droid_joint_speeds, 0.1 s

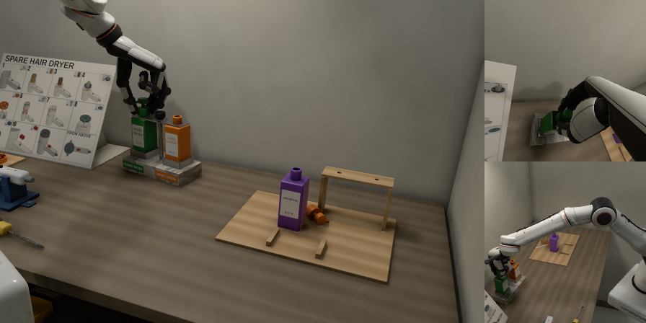R joints -42 42 74 -56 57 64, 681 429 998, 0 1 -100, 97 -24 0, 22, tips 19 45 176, 34 87 178, 9 90 178, -14 61 79, -31 59 72. Torso joints 583. Base. Camera 61 -552 1306, 67 65 -37, 71 -71 4

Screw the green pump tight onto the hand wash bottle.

[-0.01, 0.01, -0.01, -0.04, 0.05, 0.12, 0.94, 0.000, 0.000, 0.000, 0.000, 0.000, 0.000, 0.000, 0.000, 0.000, 0.000, 0.000, 0.000, 0.000, 0.000, 0.000, 0.000, 0.000, 0.000, 0.00]
